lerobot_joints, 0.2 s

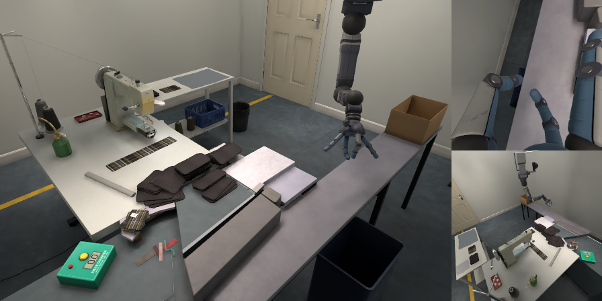R joints 23 11 105 0 -74 163, 478 -205 910, 61 -26 -75, -77 1 -64, 23, tips 0 -20 146, 112 0 132, 0 20 147, -115 0 129. Torso joints 410. Base. Camera 1407 -936 1621, -82 18 -54, 21 98 -1
{"j1.pos": 23.1, "j2.pos": 11.0, "j3.pos": 105.1, "j4.pos": 0.4, "j5.pos": -74.3, "j6.pos": 162.9, "grip.pos": 16, "thumb_x.pos": 0.0, "thumb_y.pos": -19.9, "thumb_z.pos": 146.5, "index_x.pos": 111.7, "index_y.pos": 0.0, "index_z.pos": 131.7, "middle_x.pos": -0.3, "middle_y.pos": 19.5, "middle_z.pos": 146.8, "ring_x.pos": -114.5, "ring_y.pos": 0.0, "ring_z.pos": 128.9, "t1.pos": 409.8, "forward.pos": 0.0, "left.pos": 0.0, "turn_left.pos": 0.0}

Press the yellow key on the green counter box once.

{"j1.pos": 22.9, "j2.pos": 11.1, "j3.pos": 105.0, "j4.pos": 0.6, "j5.pos": -74.2, "j6.pos": 162.8, "grip.pos": 16, "thumb_x.pos": 0.0, "thumb_y.pos": -20.6, "thumb_z.pos": 146.6, "index_x.pos": 115.3, "index_y.pos": 0.0, "index_z.pos": 128.2, "middle_x.pos": -0.3, "middle_y.pos": 19.4, "middle_z.pos": 146.9, "ring_x.pos": -114.1, "ring_y.pos": 0.0, "ring_z.pos": 129.1, "t1.pos": 409.8, "forward.pos": -54.8, "left.pos": -12.0, "turn_left.pos": -0.9}
